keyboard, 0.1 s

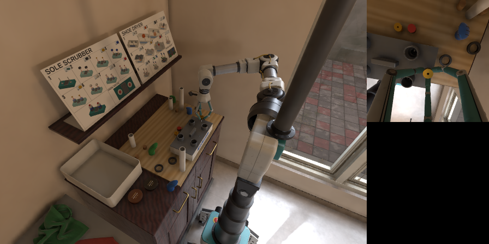R 120 906 983, -1 100 0, 73 1 68, 22, tips 0 -17 198, 15 9 198, -15 9 198. Base. Camera 1019, 0 69 72, 100 0 0

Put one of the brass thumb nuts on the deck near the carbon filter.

> f2 x14
